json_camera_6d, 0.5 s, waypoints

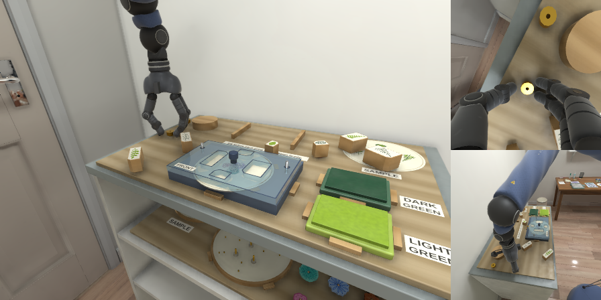R -181 -67 726, 4 91 42, 99 0 -11, 34, tips 0 -29 176, 15 28 178, -15 28 178. Camera 276, -5 -90 -43
{"arm": {"position": [-0.181, -0.067, 0.726], "rotation": [0.097, -0.425, 0.900, 0.994, 0.002, -0.106], "gripper": 0.034, "thumb": [0.000, -0.029, 0.176], "index": [0.015, 0.028, 0.178], "middle": [-0.015, 0.028, 0.178]}}

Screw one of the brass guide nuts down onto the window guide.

{"arm": {"position": [-0.180, -0.066, 0.726], "rotation": [0.097, -0.425, 0.900, 0.994, 0.002, -0.106], "gripper": 0.019, "thumb": [0.000, -0.023, 0.175], "index": [0.015, 0.022, 0.177], "middle": [-0.015, 0.023, 0.177]}}
